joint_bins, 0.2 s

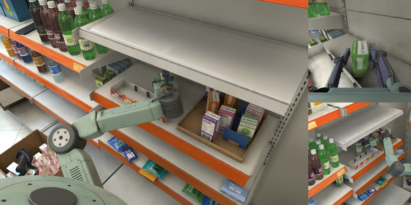R joints -49 110 66 114 135 95 -79, 826 -13 854, 90 32 -29, 33 -94 0, 48. Torso joints 280. Base. Camera 70 -172 1417, 72 19 -67, 22 -97 -4

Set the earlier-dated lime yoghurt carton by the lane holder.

128 128 128 128 128 128 128 74 128 128 128 128
